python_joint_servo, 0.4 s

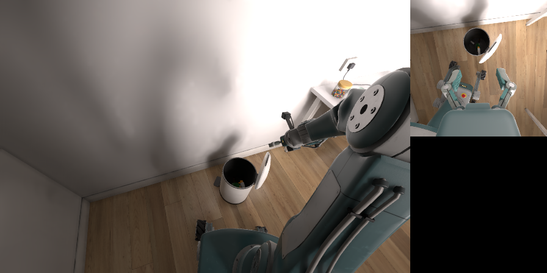R joints 20 19 126 51 21 94, 472 -103 888, 42 15 -89, 34 -94 0, 62. Base. Head 6 52. Camera 17 162 1476, 62 6 -78, 10 -100 0
arm.servo_j([0.348, 0.332, 2.199, 0.895, 0.375, 1.635])
arm.gripper.move(0.062)
base.move(0.000, 0.000, 0.000)
head.move(0.098, 0.901)

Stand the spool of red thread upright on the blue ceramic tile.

arm.servo_j([0.509, 0.099, 2.295, 0.788, 0.519, 1.682])
